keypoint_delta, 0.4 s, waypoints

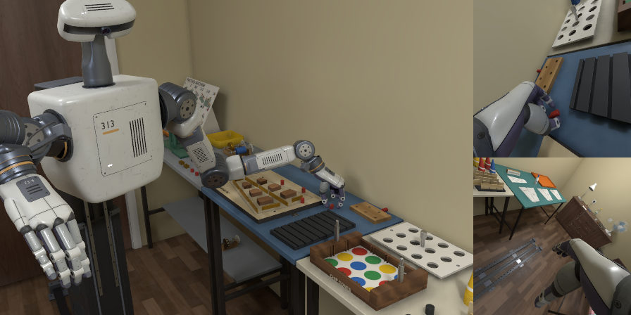R -290 382 634, 0 100 0, 76 0 -65, 96, tips 15 -12 123, 21 106 124, 4 106 125, -13 107 122, -28 104 102. L 303 736 1510, 0 100 0, -96 0 27, 12, tips 15 -28 124, 15 -67 125, 7 -44 69, -10 -40 63, -21 -39 56. Base. Camera 751, -2 34 94, 100 5 0

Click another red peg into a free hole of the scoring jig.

R500500500 L490503470523493556514493557t500497499i500502499m499501505r500500503l500500504 B500500500
